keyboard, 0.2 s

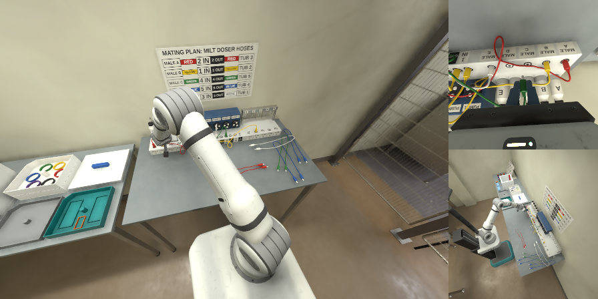R -327 622 665, -15 71 69, -98 0 -22, 14. Base. Head -17 47. Camera 747, 0 73 68, 100 0 0

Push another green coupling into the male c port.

> a14 f17 w14 x13
